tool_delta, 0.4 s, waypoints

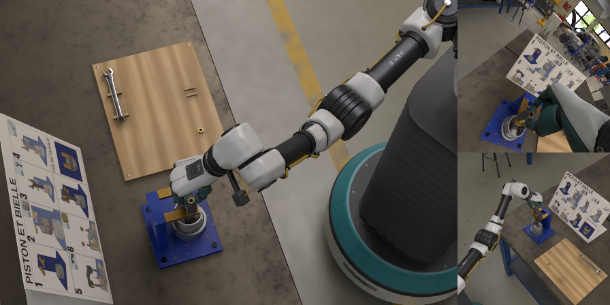R -37 1520 635, 0 100 0, -98 0 -20, 7, tips 16 30 125, 16 61 126, 7 45 70, -10 40 63, -22 40 57. Base. Camera 1751, 3 90 44, 100 -3 0

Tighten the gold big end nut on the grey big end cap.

R500500500500499500493t487507500i512494500m500500499r500500499l500500500 B500500500
